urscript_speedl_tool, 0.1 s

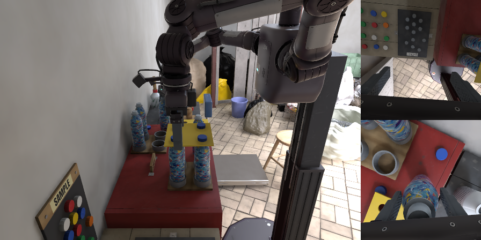R -124 545 1333, -17 98 -9, -47 0 88, 68. L -15 293 537, 0 100 0, 3 0 100, 110. Base. Camera 1602, -2 43 90, 100 4 0

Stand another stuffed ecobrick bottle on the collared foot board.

speedl(in_tool([0.000, 0.000, 0.000, 0.00, 0.00, 0.00]), a=5) # right
rq_move(139) # right
speedl(in_tool([0.000, 0.000, 0.000, 0.00, 0.00, 0.00]), a=5) # left
rq_move(0) # left
set_base([0.000, 0.000, 0.00])
